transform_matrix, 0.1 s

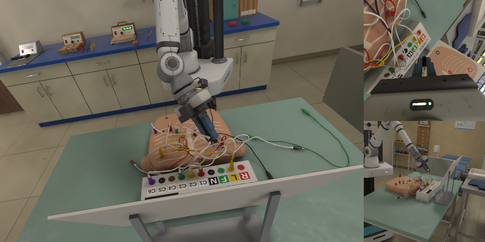R 603 335 981, 28 60 -75, 1 78 63, 11. Base. Camera 992 486 1374, -67 -41 -62, -42 90 -14
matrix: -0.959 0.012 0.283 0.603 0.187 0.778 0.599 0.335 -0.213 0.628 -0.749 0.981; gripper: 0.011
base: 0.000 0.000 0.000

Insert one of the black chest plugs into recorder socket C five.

matrix: -0.910 -0.222 0.349 0.635 0.006 0.837 0.547 0.293 -0.414 0.500 -0.761 0.986; gripper: 0.000
